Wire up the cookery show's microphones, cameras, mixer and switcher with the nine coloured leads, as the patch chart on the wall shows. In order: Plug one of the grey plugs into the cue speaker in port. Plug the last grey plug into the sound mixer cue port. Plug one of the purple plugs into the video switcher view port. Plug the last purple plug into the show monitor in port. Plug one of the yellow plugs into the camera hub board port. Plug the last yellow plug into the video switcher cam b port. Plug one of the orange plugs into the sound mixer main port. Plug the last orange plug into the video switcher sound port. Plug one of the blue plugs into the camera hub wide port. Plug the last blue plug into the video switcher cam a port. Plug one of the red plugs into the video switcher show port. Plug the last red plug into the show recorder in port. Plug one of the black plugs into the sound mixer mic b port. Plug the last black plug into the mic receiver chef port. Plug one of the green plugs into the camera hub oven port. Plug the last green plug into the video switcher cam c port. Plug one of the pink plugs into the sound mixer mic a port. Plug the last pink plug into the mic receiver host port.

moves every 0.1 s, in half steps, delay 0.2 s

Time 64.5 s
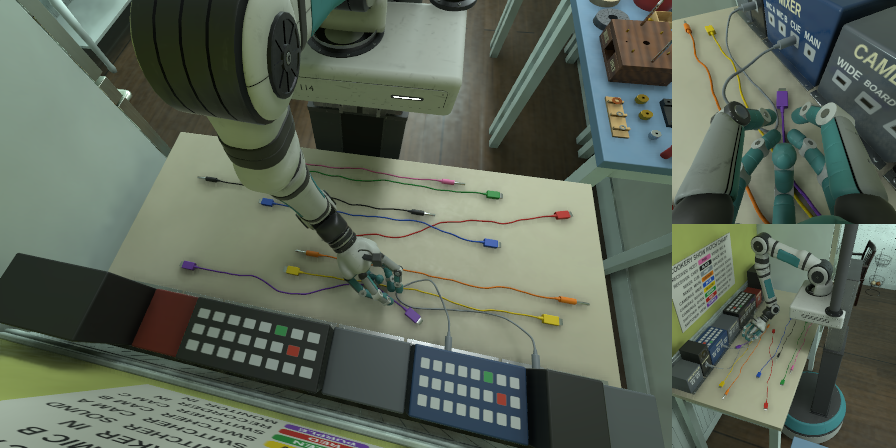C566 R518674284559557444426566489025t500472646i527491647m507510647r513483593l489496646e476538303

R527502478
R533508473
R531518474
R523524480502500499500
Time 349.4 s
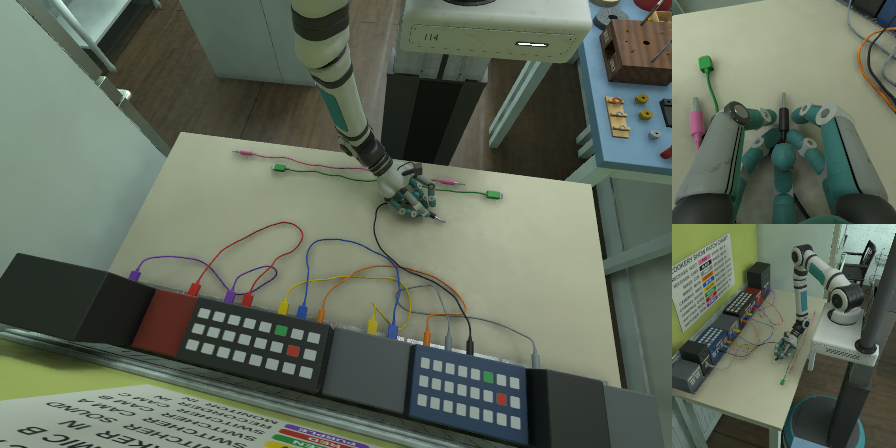C566 R545681339567557453428566479024t500472646i527491647m507508646r512483593l490495646e491544360

Rm500506503l496506501
Rm492494496l508508496
Rm490490491l513506491
Rl512505492
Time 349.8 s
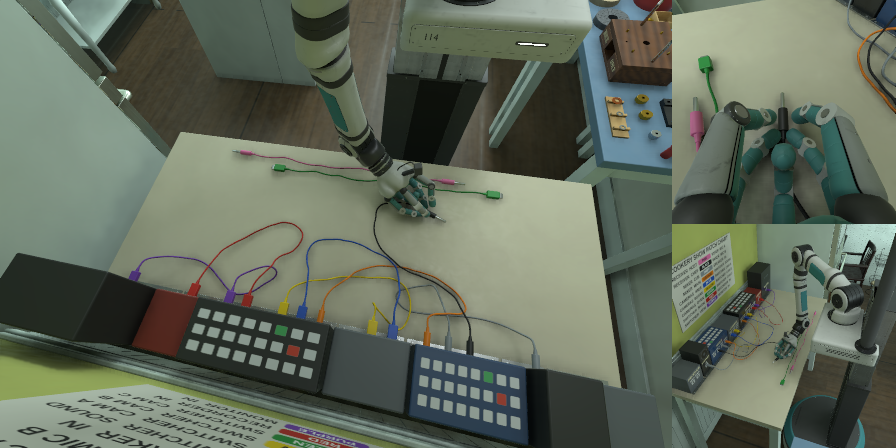C566 R545681339567557452428566479024t500472646i527491647m507508646r512483593l489495646e491544360

Rm491492492l509505493
Rm491493493l508506494
hold
hold
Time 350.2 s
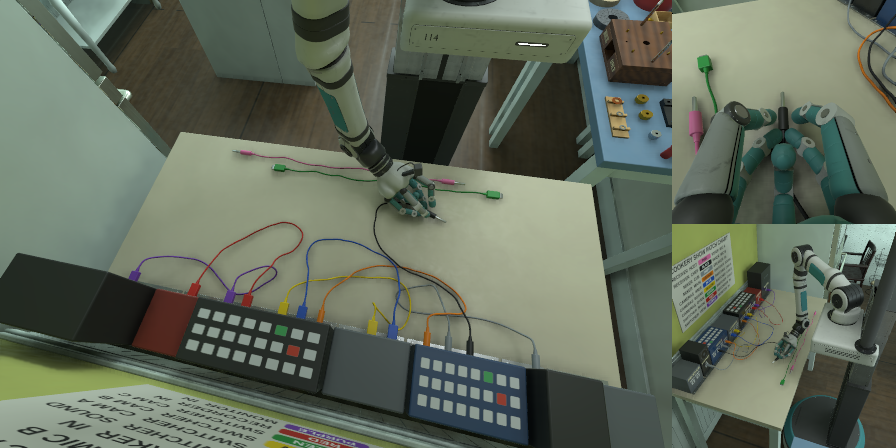C566 R545681339567558453428566479022t500472646i527491647m506506645r512483592l492496645e492544359

hold
hold
hold
R501494502
R503486501
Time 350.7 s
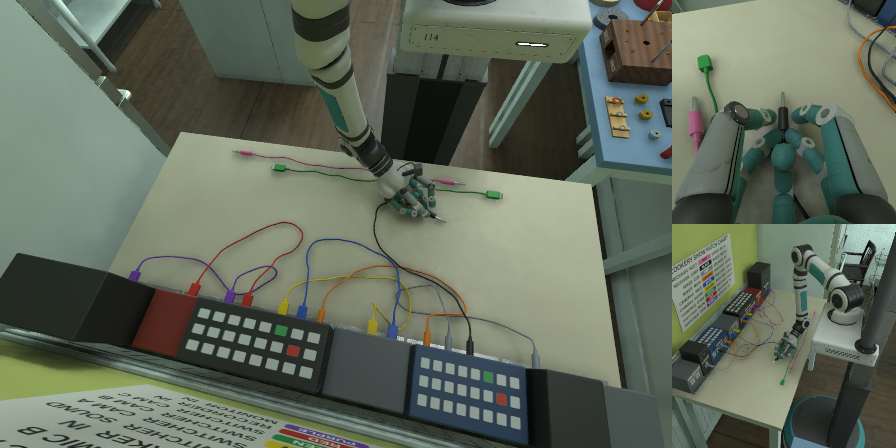C566 R545681339567558453428566479022t500472646i527491647m506506645r512483592l492496645e492544359

R504470500
R510456492500504500500
R522450479500512500500
R539454463500518500500
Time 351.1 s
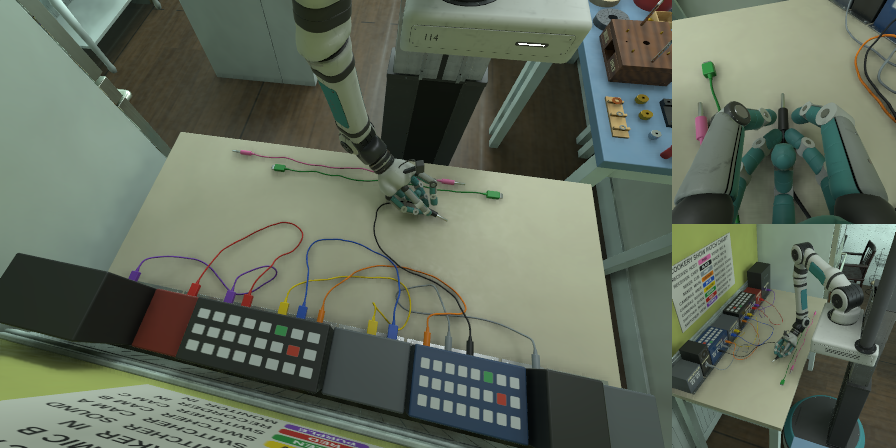C566 R546675338566558452428566480022t500472646i527491647m506506645r512483593l492496645e494538359

R557462446499524498500
R567470436499532498500
R570476432498534501500
R567478436498534501500
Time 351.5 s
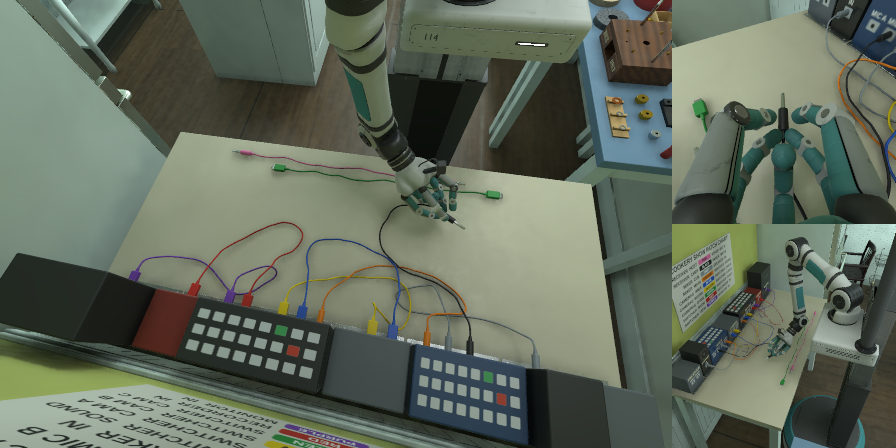C566 R556667327557558441426566493022t500472646i527491647m506506645r512483593l491496645e509531348

R566480437498532501500
R565480435498532501500
R566482437498532501500
R564486438497532499500
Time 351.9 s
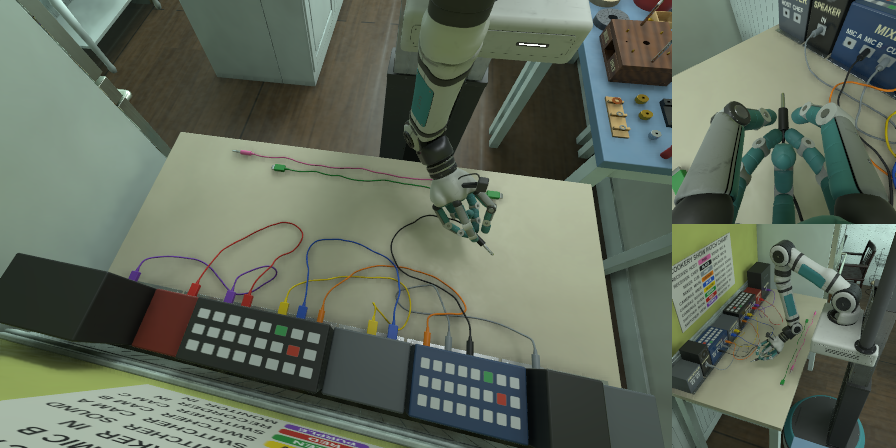C566 R570663312541558430425566511022t500472646i527491647m506506645r512483593l491496645e539527336

R565490435497532499500
R568496428500534500500
R572498424500536500500
R575500425498538501500
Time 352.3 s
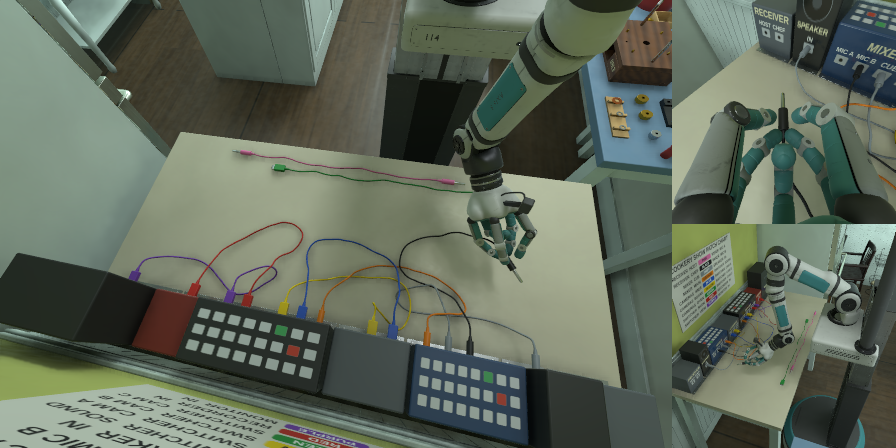C566 R584661297524558422430566528022t500472646i527491647m506506645r512483593l491496645e570524336

R577502424498538501500
R577504424500536500500
R573504426500536500500
R566506429500534500500
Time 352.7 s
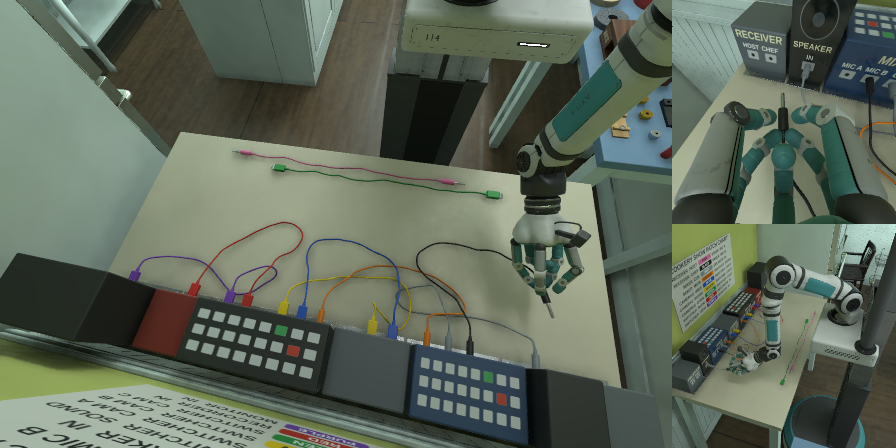C566 R600662280502558418440566545022t500472646i527491647m506506645r512483593l491496645e593525342

R557508434500528500500
R538512445500520500500
R520514457500512500500
R503516469
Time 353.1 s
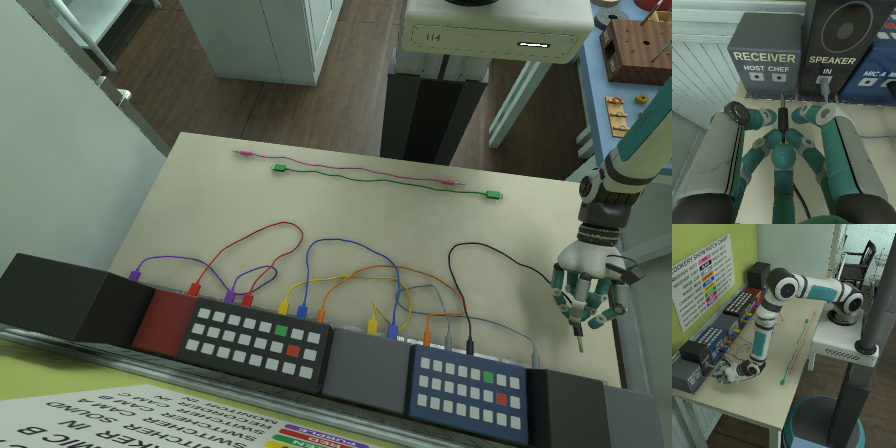C566 R611665266485558420450566556022t500472646i527491647m506506645r512483593l491496645e602532344

R496514477
R494508485
R495504491
hold
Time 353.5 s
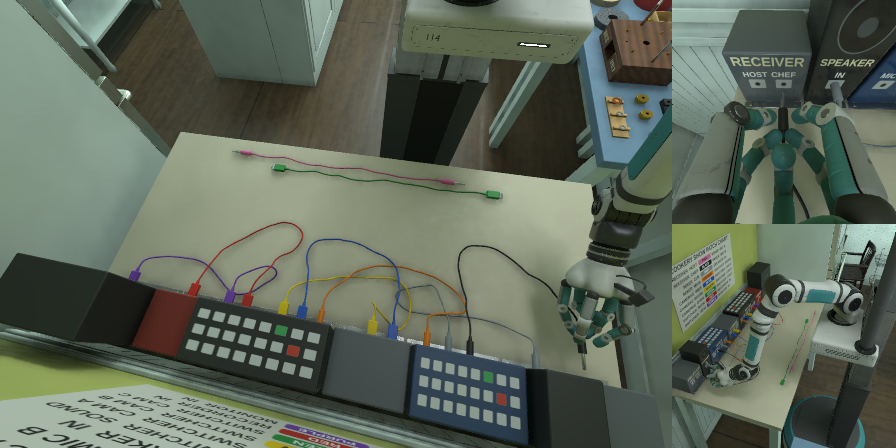C566 R611668260483558420451566558022t500472646i527491647m506506645r512483593l491496645e602537342

hold
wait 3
R497496504
hold
hold
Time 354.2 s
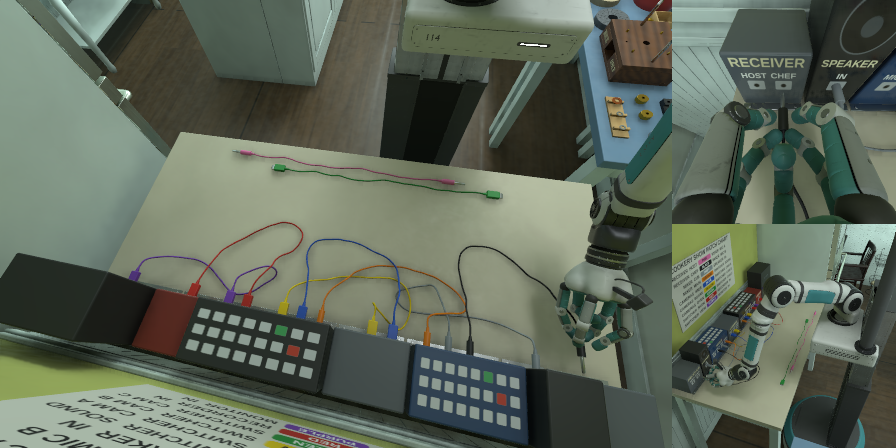C566 R611668259483558420451566557022t500472646i527491647m506506645r512483593l491496645e602537342

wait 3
R497500499499502498500
R497500495497502499500
R499502489496504502500
R499502487496506502500
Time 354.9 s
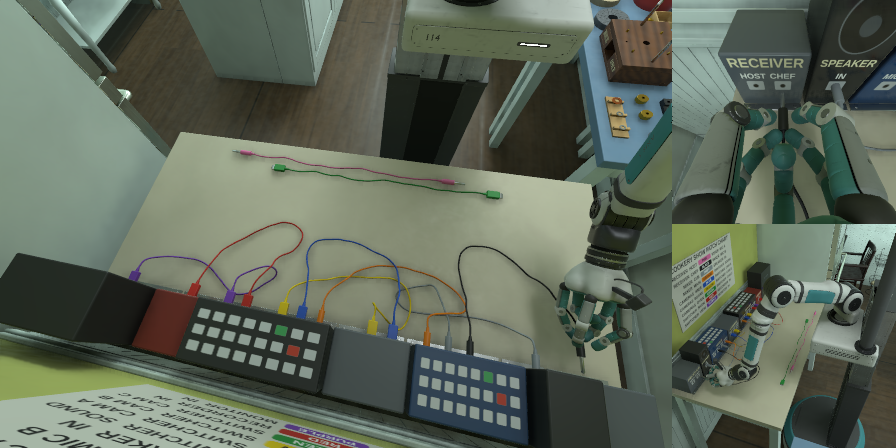C566 R611668259483557420452566557022t500472646i527491647m506506645r512483593l491496645e602538342

R497502486
R495500487497502499500
R495498487
R497498490
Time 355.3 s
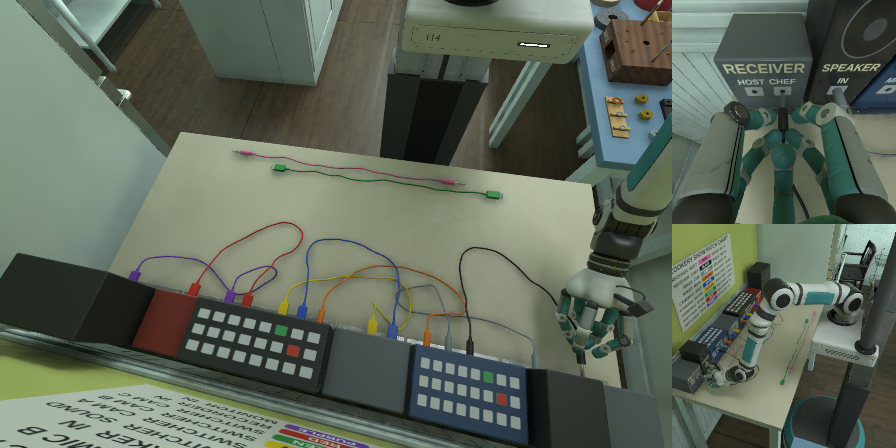C566 R611669255480555419453567558022t500472646i527491647m506506645r512483593l491496645e602541341

R497498495
R496498497
hold
hold
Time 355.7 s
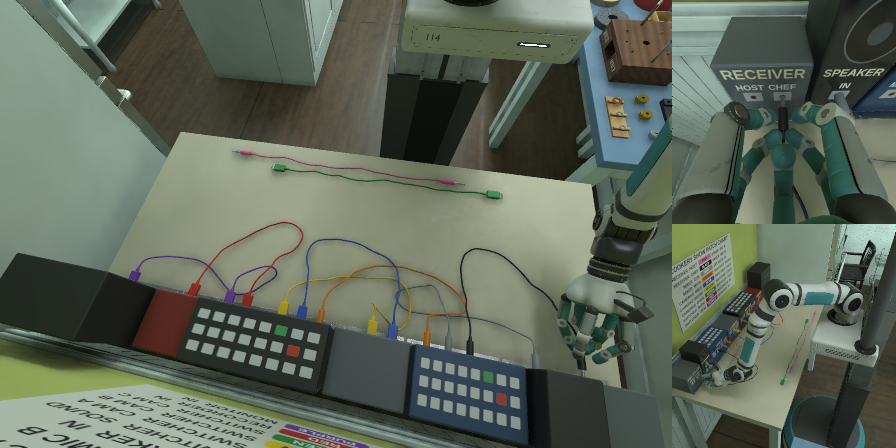C566 R610669253480555419453567557022t500472646i527491647m506506645r512483593l491496645e602541340

hold
R497496499
R497496495
R495496487
R494494481
R493494474
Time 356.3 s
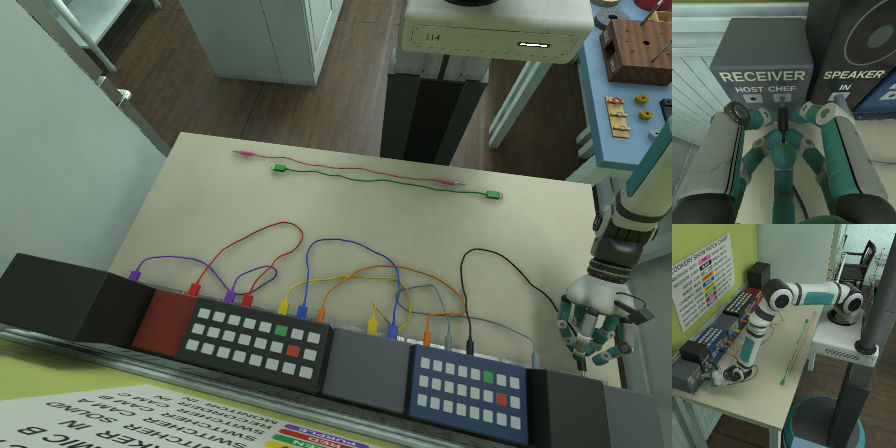C566 R610669252480555419453567558022t500472646i527491647m505507645r512483593l491498645e601542340

R492492468m493490493l510502494
R491496475
R493496470m493491493l510503494
R494498472
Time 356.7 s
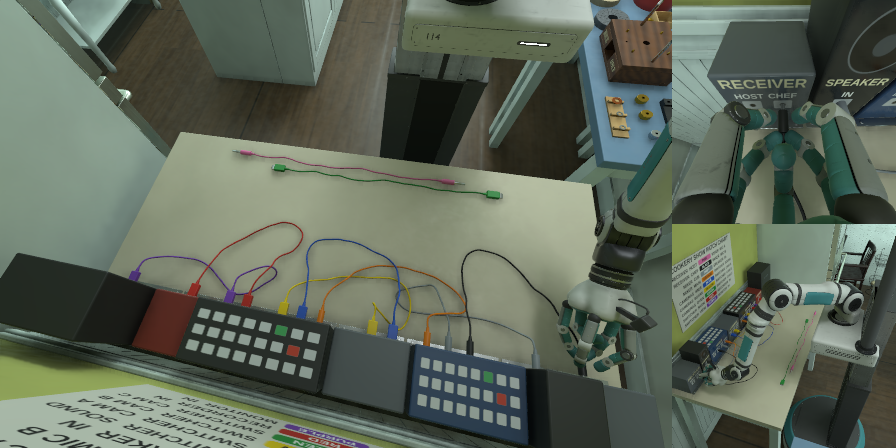C566 R610668250480556419453567558023t500472646i527491647m504508645r512483593l489499644e600542339

R494498481
R494498489
R497500495
R498500501
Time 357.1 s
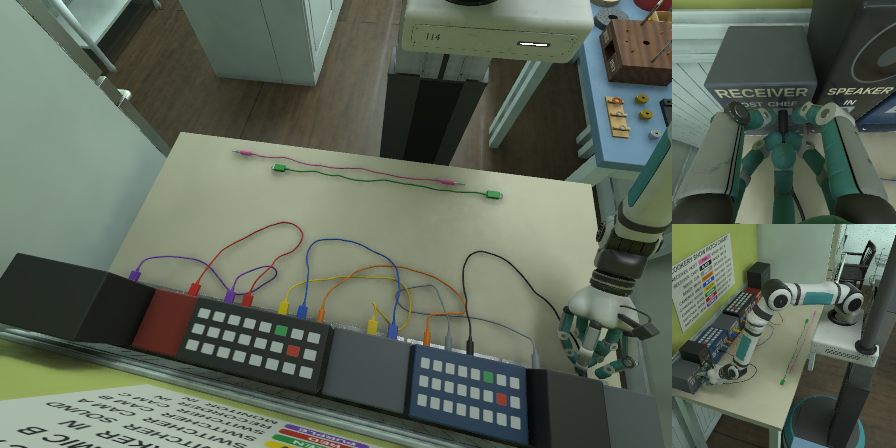C566 R609668247480556419453567558023t500472646i527491647m504508644r512483593l489499644e599543339

R498500505
R499500507
R499498510
Rm492493494l509506494
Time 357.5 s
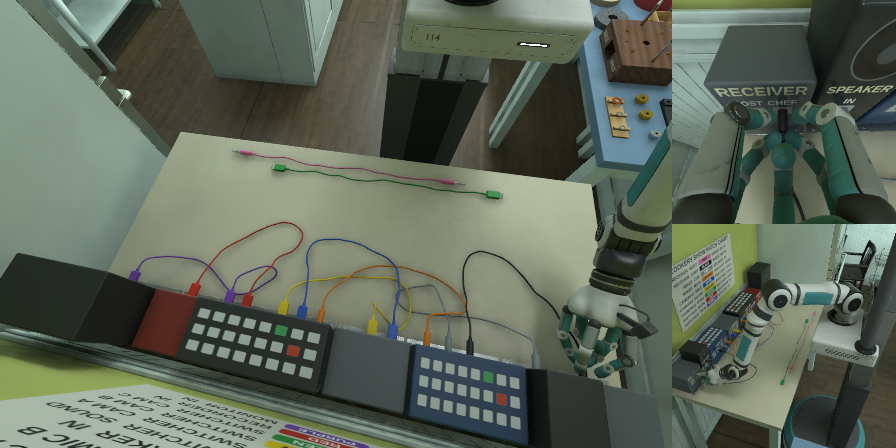C566 R609669248480555419453567557022t500472646i527491647m505506644r512483593l490497644e600543339

R499498507m492494494
Rm492495495
hold
Rm504506501l494498500
hold
Rl493498500
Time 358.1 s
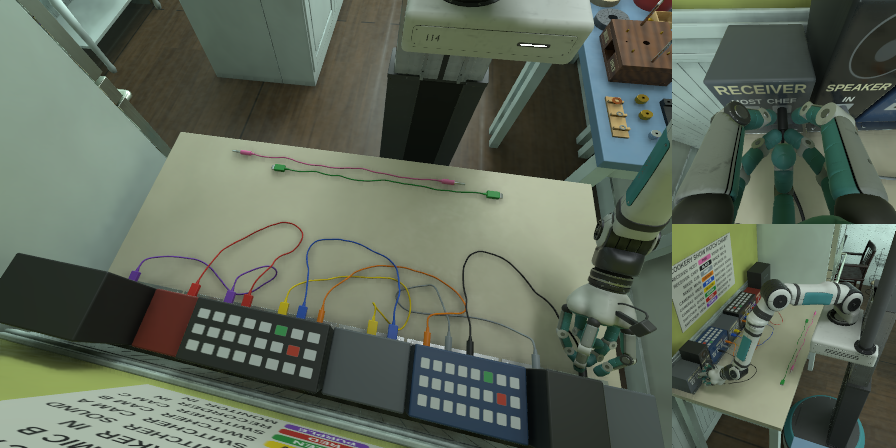C566 R609669248480555419453567557022t500472646i527491647m505506644r512483593l491496644e600543339

Rm503504501l496499501
Rm500501501l501501501
Rm499499501l505502500
Rm498498501
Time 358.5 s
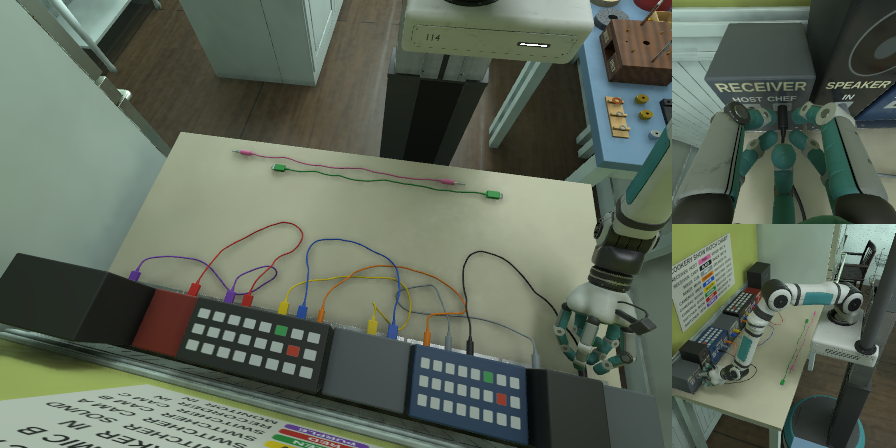C566 R609669249480555419453567557027t500472646i527491647m509511645r512483593l484494644e600543339

Rl503502501
hold
hold
R500490504l500500501
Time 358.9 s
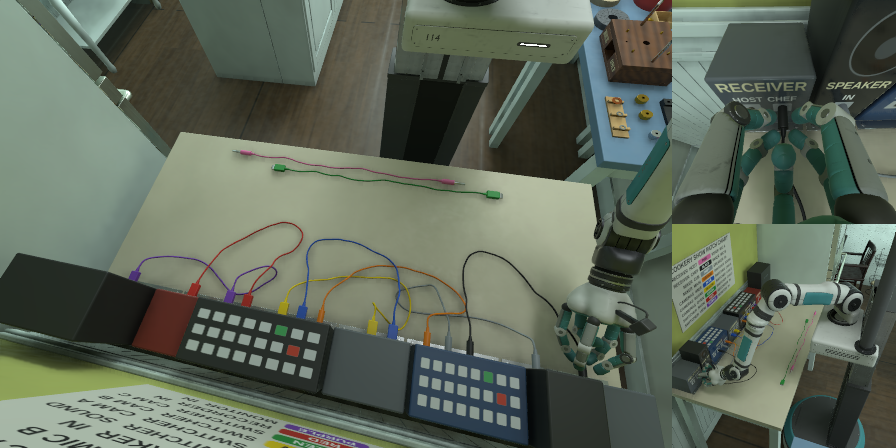C566 R609669249480555419453567557025t500472646i527491647m508510646r512483593l489496646e600543339

R499482510
R495472521500496500500
R491470534500490500500
R482472551500480500500
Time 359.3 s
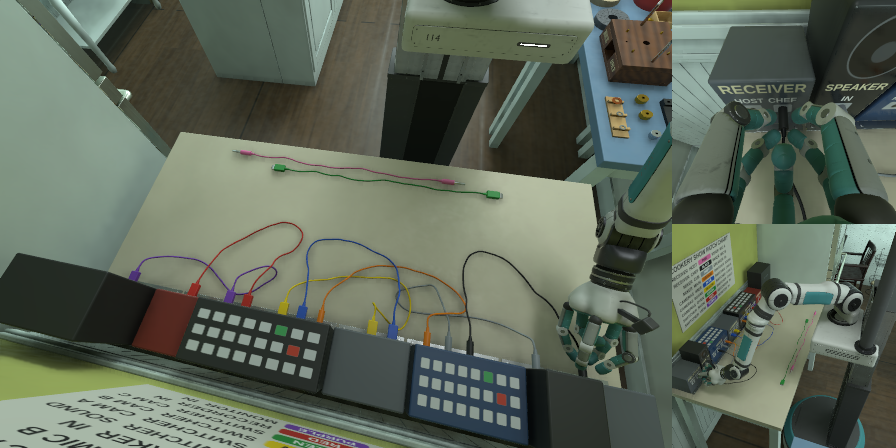C566 R609667250480555419453567557025t500472646i527491647m508510646r512483593l488496647e600539340

R473480567500474500500
R464486577500468500500
R461492583503462501500
R460496586503460501500
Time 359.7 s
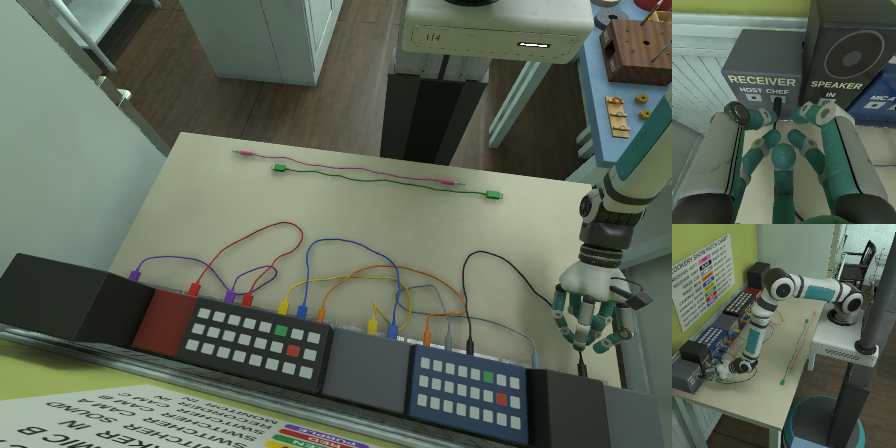C566 R606662262493555417445567549025t500472646i527491647m508510646r512483593l488496647e595529341

R460496586502460499500
R460496586502460499500
R460496586502460499500
R462496585501460497500
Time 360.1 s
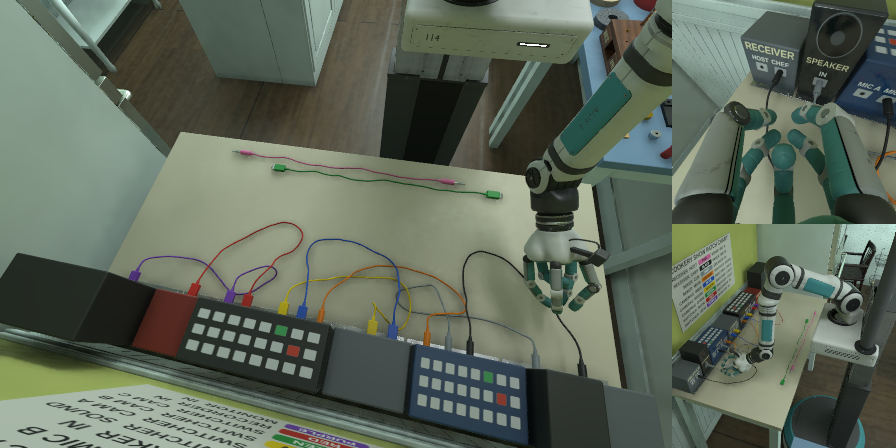C566 R597661282520557420431566530025t500472646i527491647m508510646r512483593l488496647e582524339

R462496585499460498500
R461498583500460500500
R459502584500460500500
R459504584500460500500
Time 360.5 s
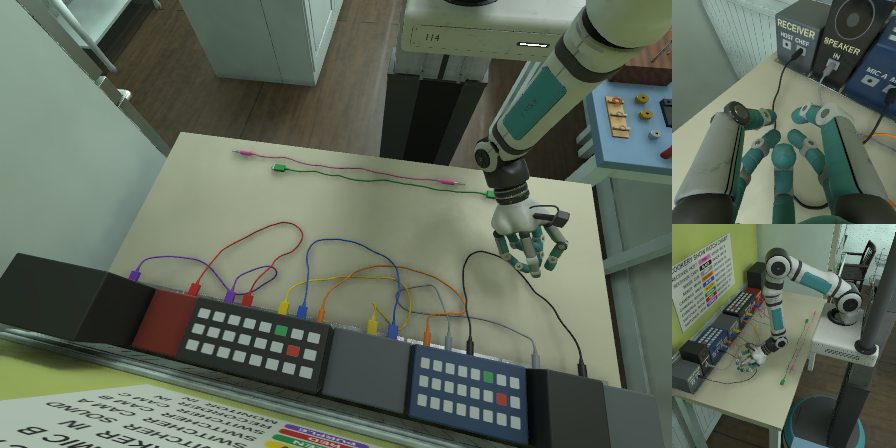C566 R591660298540557428426566512025t500472646i527491647m508510646r512483593l488496647e564523336

R461506583500460500500
R460506581500460500500
R460508581500460500500
R460508581500460500500
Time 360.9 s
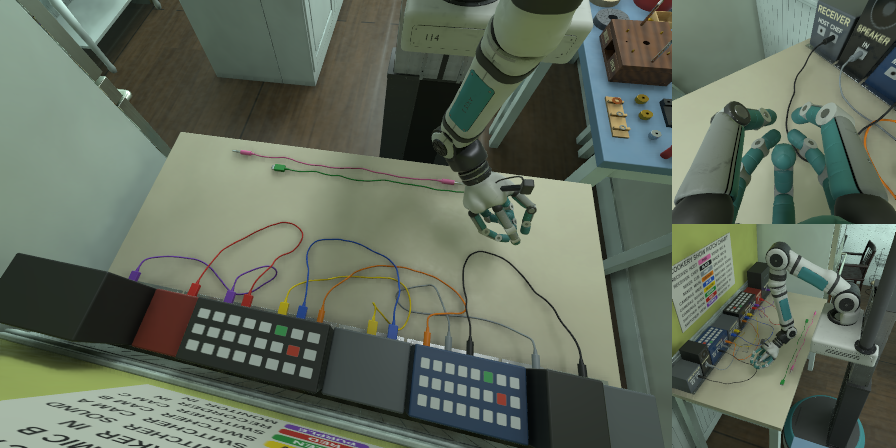C566 R584661317558557443426566491025t500472646i527491647m508510646r512483593l488496647e541525336

R461508583500460500500
R460508581500458500500
R462510580500460500500
R468516570501464502500
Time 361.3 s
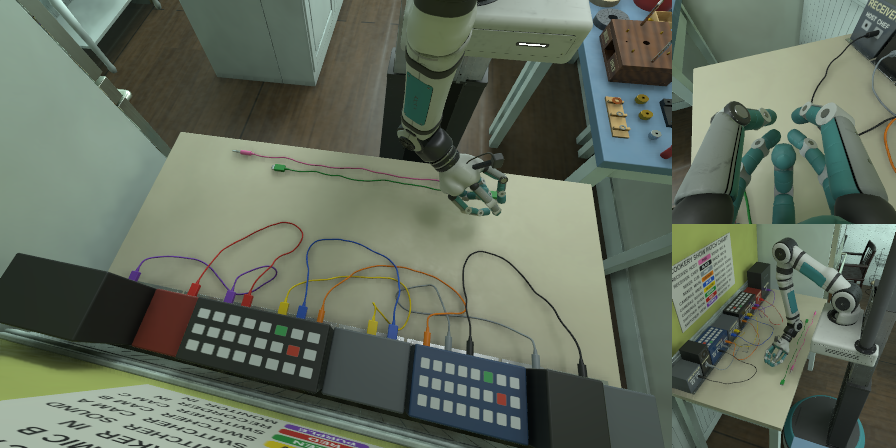C566 R577663335573557462432566470025t500472646i527491647m508510646r512483593l488496647e520527343

R477522558501468502500
R493530541501476502500
R503536521500486500500
R509536509
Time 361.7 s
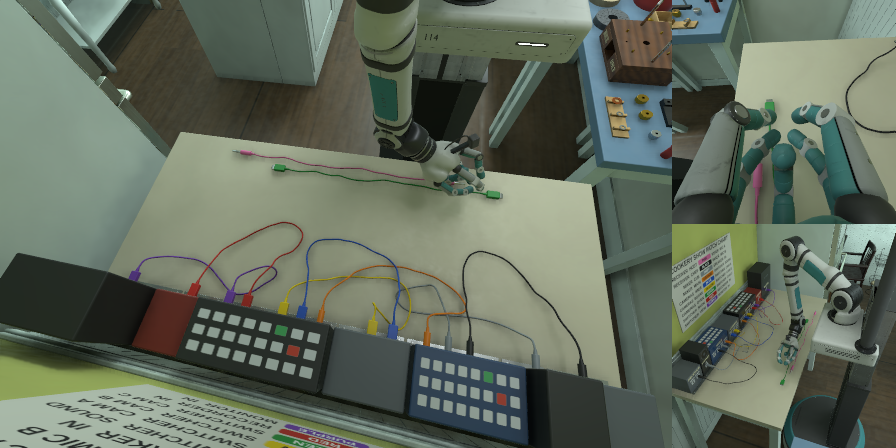C566 R571666350580557481441566454025t500472646i527491647m508510646r512483593l488496647e511531347

R510528501
R507514501501500502500
R503504501
hold
